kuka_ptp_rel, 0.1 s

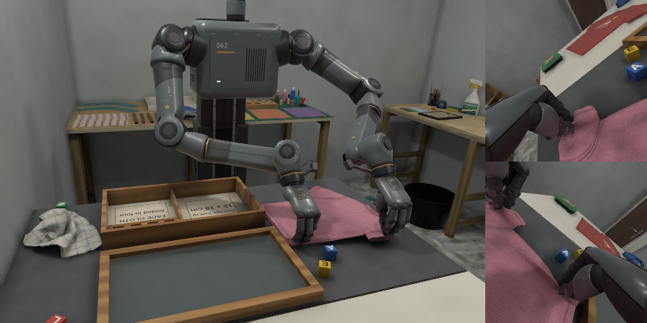R joints 29 12 -61 83 -6 -69 71, 559 48 26, 5 0 -100, 100 1 5, 0, tips 15 39 124, 24 50 125, 6 51 125, -13 48 121. L joints 27 58 -57 97 20 -43 65, 611 262 47, 7 -1 -100, -100 0 -7, 0, tips 16 -39 125, 24 -53 126, 6 -51 126, -13 -48 121. Torso joints 727. Base. Camera 1278 -391 541, -88 31 -36, 32 95 4

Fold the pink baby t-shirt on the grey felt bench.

R: PTP_REL {A1 -0.50, A2 0.32, A3 -0.40, A4 0.71, A5 -1.23, A6 -0.01, A7 0.60}
L: PTP_REL {A1 -1.62, A2 0.98, A3 0.96, A4 1.92, A5 -1.89, A6 -0.05, A7 1.14}
L: GRIP(0.4)
